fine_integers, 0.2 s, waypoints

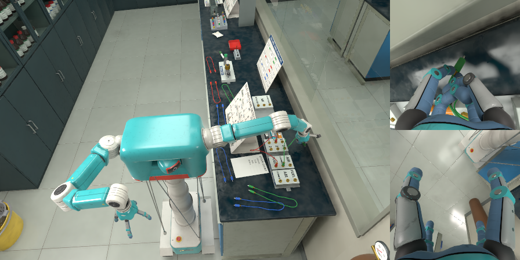R 401 -120 1186, 0 0 -100, 0 100 0, 126, tips 0 -73 123, 72 0 123, 0 72 123, -72 0 123. L -168 841 908, -22 26 -94, 91 40 -10, 0, tips 0 -17 97, 9 0 124, 0 16 70, -7 0 123. Base. Camera 849 227 2226, -67 -5 -74, 3 100 -8
40069,-11991,118624,1,-31399,-1,12610,0,-7259,12320,7238,0,12328,0,7240,12327,-7239,0,12327,-16844,84089,90826,-15519,-23316,-1373,0,0,-1655,9652,864,0,12398,0,1629,7041,-705,0,12301,0,0,0

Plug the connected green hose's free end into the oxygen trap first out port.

40063,-11985,118629,2,-31402,0,12610,0,-7253,12323,7235,0,12329,0,7235,12329,-7235,0,12329,-17217,83929,90830,-15313,-23246,-755,0,0,-2332,8517,-170,0,11881,0,1753,7880,447,0,11588,-1,0,0
